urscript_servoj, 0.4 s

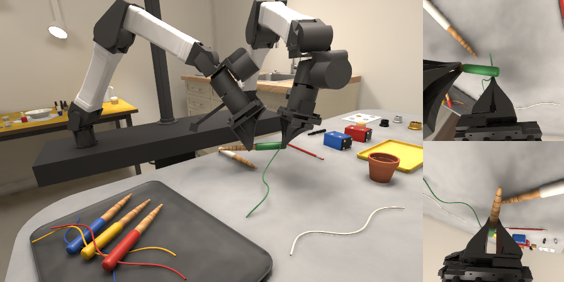R joints 52 36 85 24 94 -10, 397 99 74, 41 41 -81, -84 52 -16, 15. L joints 13 41 71 65 73 -14, 457 166 85, 0 -29 -96, 47 84 -26, 0. Camera 899 -231 312, -86 38 -34, 43 90 -6
servoj([0.9063, 0.6321, 1.4834, 0.4110, 1.6365, -0.1814]) # right
rq_move(205) # right
servoj([0.2341, 0.7087, 1.2314, 1.1290, 1.2828, -0.2433]) # left
rq_move(255) # left

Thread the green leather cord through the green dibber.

rq_move(221) # right
servoj([0.2351, 0.7086, 1.2236, 1.1345, 1.2856, -0.2378]) # left
rq_move(204) # left
